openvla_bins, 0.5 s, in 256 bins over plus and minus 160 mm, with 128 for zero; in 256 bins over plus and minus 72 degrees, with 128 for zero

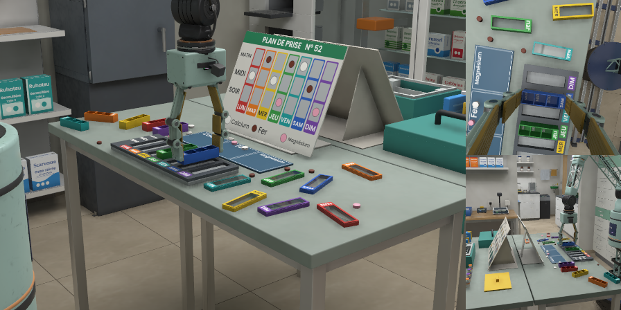R -85 -18 1680, 0 95 30, -79 19 -59, 105. Base. Camera 546, -1 -95 -30

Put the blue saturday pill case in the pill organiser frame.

128 130 128 128 129 128 140 128 128 128
